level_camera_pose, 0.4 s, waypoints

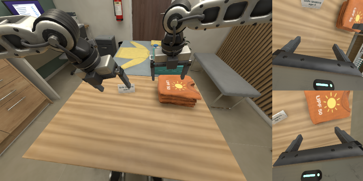R 136 239 317, 16 98 11, 98 -14 -11, 110. L -86 241 255, 32 92 21, 94 -30 -14, 110. Base. Head 0 46. Camera 451, 0 72 70, 100 0 0
R534560329516598511598486489110 L479560314532592521594470486110 B500500500 E500500

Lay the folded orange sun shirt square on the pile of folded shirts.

R536558315511599509599490489110 L466558309526595518596476487110 E500499
